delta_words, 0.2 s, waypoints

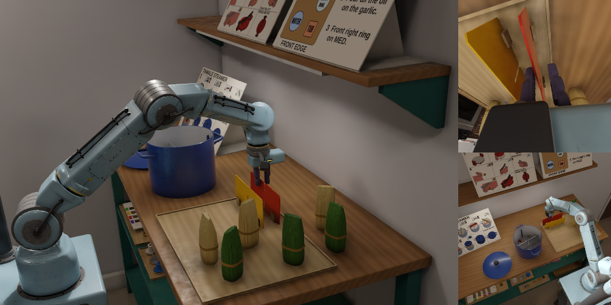R 56 618 1392, -1 100 0, 94 1 35, 20. Camera 706, -2 35 94, 100 5 0

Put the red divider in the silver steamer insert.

R right 3 down 11 away 1 tipaway 0
